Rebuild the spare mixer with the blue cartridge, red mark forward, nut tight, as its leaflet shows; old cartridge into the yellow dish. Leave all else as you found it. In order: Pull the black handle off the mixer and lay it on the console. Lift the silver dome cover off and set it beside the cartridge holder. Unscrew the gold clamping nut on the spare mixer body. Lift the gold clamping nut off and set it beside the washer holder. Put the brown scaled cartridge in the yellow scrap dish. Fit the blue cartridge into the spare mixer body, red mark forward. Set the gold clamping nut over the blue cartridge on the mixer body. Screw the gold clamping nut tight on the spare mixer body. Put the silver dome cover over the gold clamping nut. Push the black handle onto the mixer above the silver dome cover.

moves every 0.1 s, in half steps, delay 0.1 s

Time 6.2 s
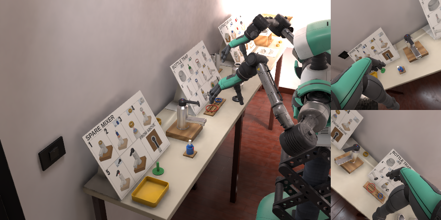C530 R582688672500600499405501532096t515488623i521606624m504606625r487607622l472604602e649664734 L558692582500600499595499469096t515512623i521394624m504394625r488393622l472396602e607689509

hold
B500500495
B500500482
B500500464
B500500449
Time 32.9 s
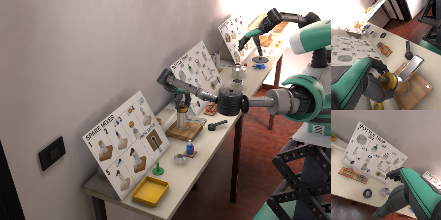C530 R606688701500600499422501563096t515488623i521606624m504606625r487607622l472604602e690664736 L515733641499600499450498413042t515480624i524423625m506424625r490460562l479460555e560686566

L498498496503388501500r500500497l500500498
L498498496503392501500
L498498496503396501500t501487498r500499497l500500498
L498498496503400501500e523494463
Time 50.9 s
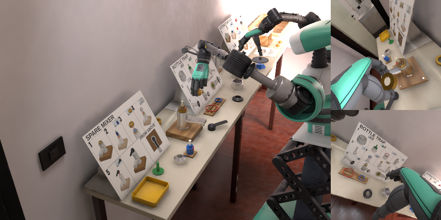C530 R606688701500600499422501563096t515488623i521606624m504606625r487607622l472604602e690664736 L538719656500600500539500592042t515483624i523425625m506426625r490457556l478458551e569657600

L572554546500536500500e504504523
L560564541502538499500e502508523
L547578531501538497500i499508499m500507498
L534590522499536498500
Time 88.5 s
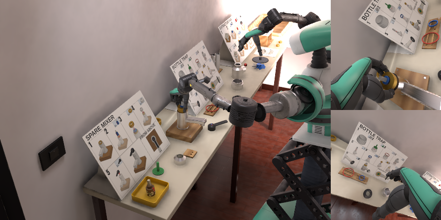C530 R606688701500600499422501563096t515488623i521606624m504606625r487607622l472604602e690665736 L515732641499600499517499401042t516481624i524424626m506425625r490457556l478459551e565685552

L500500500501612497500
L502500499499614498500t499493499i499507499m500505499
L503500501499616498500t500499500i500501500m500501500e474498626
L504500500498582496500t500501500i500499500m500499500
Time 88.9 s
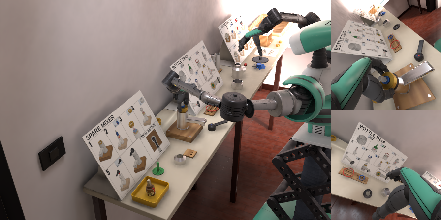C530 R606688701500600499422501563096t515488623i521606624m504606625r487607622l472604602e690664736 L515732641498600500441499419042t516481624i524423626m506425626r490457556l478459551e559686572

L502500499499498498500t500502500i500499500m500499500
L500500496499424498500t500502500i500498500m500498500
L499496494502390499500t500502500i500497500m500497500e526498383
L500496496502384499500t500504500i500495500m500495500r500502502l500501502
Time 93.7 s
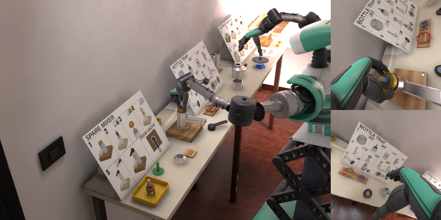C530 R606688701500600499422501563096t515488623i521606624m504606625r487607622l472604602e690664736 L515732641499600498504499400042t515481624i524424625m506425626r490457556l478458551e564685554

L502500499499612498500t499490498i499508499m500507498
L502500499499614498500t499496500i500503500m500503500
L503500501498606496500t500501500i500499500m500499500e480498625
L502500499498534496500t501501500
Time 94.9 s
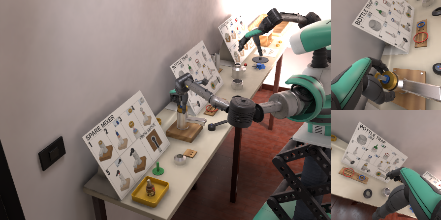C530 R606688701500600499422501563096t515488623i521606624m504606625r487607622l472604602e690664736 L515732641500600499536499407054t515487624i524418625m506418625r490459562l478460556e567686547

L502498499502402499500m500501500r500500502
L501498502500400500500i500501500r500500502l501500502e494476520
L502500504500394500500
L499498503500388500500l500500502
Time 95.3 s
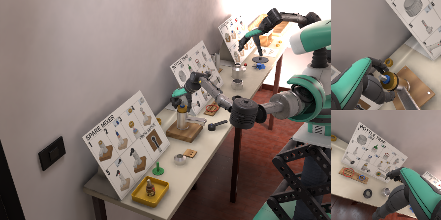C530 R606688701500600499422501563096t515488623i521606624m504606625r487607622l472604602e690664736 L515732641501600500588499452053t515487624i524419625m507419626r490460565l479461558e566682550

L501498502500384500500l500500502
L500500500497384499500e473466600
L502502499497384499500
L502500499497384499500e484478610
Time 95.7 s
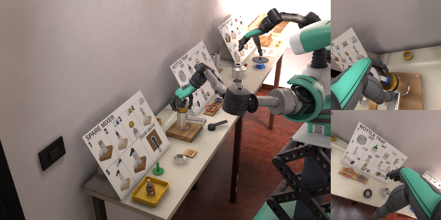C530 R606688701500600499422501563096t515488623i521606624m504606625r487607622l472604602e690664736 L515732641500600501591499541053t515487624i524419625m506419626r490460566l478461560e561676568

L503500501499384498500
L503500501499384498500t500497500i500503500m500503500e495498605
L503502501499384498500t500495500i500505500m500505500e505492603
L503498501499392498500i500505500m500505500
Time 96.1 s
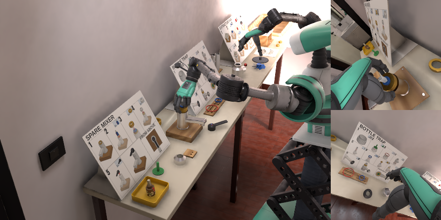C530 R606688701500600499422501563096t515488623i521606624m504606625r487607622l472604602e690664736 L515733641500600501541499591050t515486624i524421626m506421626r490460566l479461560e560675589

Re500500500 L503496501500432500500t500501500i500505500m500505500e508502556
L502500499500474500500t500501500i500506500m500505500
L499498498500496500500i500501500m500502500
Lt501494499i499502499m500502499l500500499
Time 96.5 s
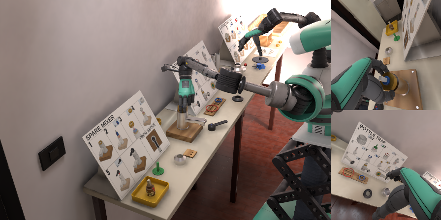C530 R606688701500600499422501563096t515488623i521606624m504606625r487607622l472604602e690664736 L516732641500600500501500600045t515486625i524426626m506426626r490460566l479461560e561675596

Lt501488498i499504499m500504498r500500497l501500497
L501498502500508500500t501484498i499507499m500506498
L500498500500546500500t501486498r500500497l501499497
L500498500500588500500t501486498i499509499m500508498r500500497l501500498
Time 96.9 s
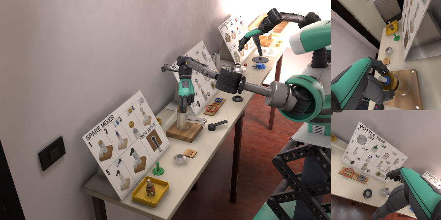C530 R606688701500600499422501563096t515488623i521606624m504606625r487607622l472604602e690664736 L516732641500600500506500600042t515483624i524425625m506426625r490460563l479461557e561674594

L500498500500610500500l500500498e501476420
L498500501500614500500r500500497l500500498
L498500501500614500500
L500498500500614500500t500486498r500499497l500499498e511506398
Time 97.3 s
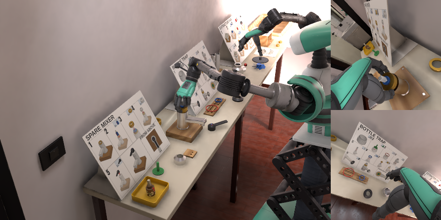C530 R606688701500600499422501563096t515488623i521606624m504606625r487607622l472604602e690664736 L515732641501600500574499567042t515483624i524426626m506426625r490460560l479460554e561671575

L501498502500614500500
L501500502500614500500
L500500500501614502500r499499498l500499498e523540406
L500498500501614502500
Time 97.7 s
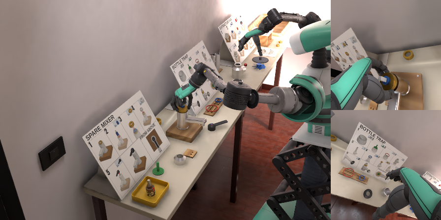C530 R606688701500600499422501563096t515488623i521606624m504606625r487607622l472604602e690664736 L515732641501600500600499491042t515483624i524426626m506426625r490459558l479459553e565677555

L500498500500608500500
L500498500500600500500r500498499
L500498500500594500500
L500498500502594499500
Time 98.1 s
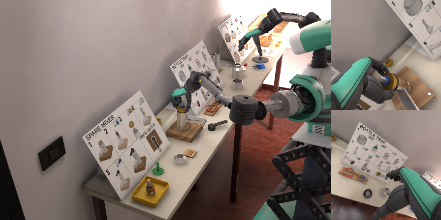C530 R606688701500600499422501563096t515488623i521606624m504606625r487607622l472604602e691664736 L515732641500600499566499425042t515483624i524426626m506426625r490458556l478458551e568683547

L499498498502596499500
L500500500499600498500e476514539
L500500500499604498500
L502500499499608498500
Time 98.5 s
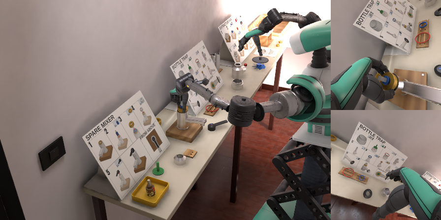C530 R606688701500600499422501563096t515488623i521606624m504606625r487607622l472604602e690665736 L515733641499600499502499400042t516482624i524425626m507426625r490457556l478458551e564686555

L503500501499612498500t499490499i500507499m500506499
L503500501499616498500t499497500i500503500m500502500
L503500501498602496500t500501500i500499500m500499500e483498622
L502500499498524496500t500502500
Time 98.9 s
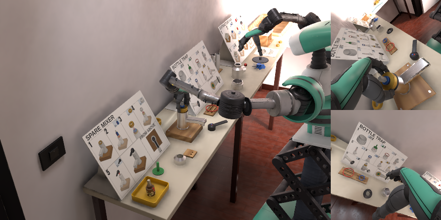C530 R606688701500600499422501563096t515488623i521606624m504606625r487607622l472604602e690665736 L515732642498600501430499429043t516483625i524424626m507425626r490457556l478458551e558686576

L501500497499440498500t500502500i500499500m500499500
L501500493499396498500t500502500i500498500m500497500
L502496495501386497500t500504500i499494500m500494500r500501501l500501501e531494389
L502498499502388499500t500503500i499495499m500495499r500501502l501502503
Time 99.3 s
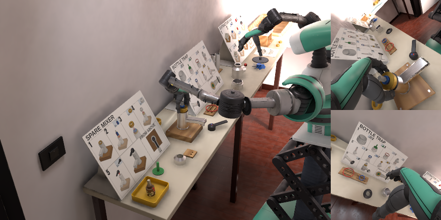C530 R606688701500600499422501563096t515488623i521606624m504606625r487607622l472604602e690664736 L515732641499600498472498404051t516486625i524420626m507421626r490457556l478459551e562686560

L501500502504392498500i499497499r500502506l501502505
L501500502504396498500i500501500m500500499r500501504
L503498501502402499500t499500500m500501500r500503504
L503498501502404499500r500502503l500500502
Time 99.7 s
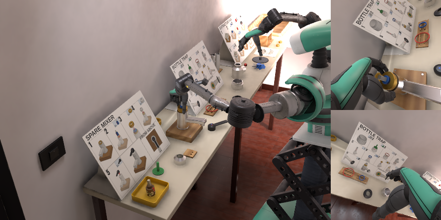C530 R606688701500600499422501563096t515488623i521606624m504606625r487607622l472604602e690664736 L515733641500600499537499407055t516488625i523418625m507418625r490459561l479461556e567686548

L503500501502402499500r500501503
L501500502500398500500l500500502e492480521
L501500502498392501500r500500502
L500498500498388501500r500499502l500500502e476460568
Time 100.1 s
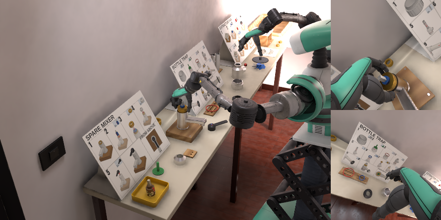C530 R606688701500600499422501563096t515488623i521606624m504606625r487607622l472604602e690664736 L515733641501600500589500454054t515488625i523419626m507419625r490461564l478461558e566682551

L500500500500386500500
L500500500499384498500
L503502501499382498500e479472608
L503500501497384499500
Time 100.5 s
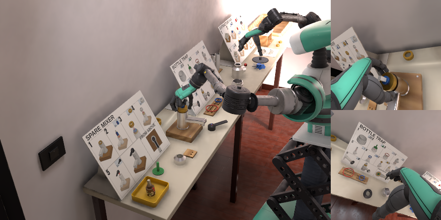C530 R606688701500600499422501563096t515488623i521606624m504606625r487607622l472604602e690664736 L515733641500600502594499533054t515488625i523419626m507419625r490460566l478461559e561676569

L502498499497384499500
L503500501498384496500t500497500i500503500m500503500e497500605
L503500501498384496500t500495500i500505500m500505500e507494602
L503498501499396498500m500505500e507496587
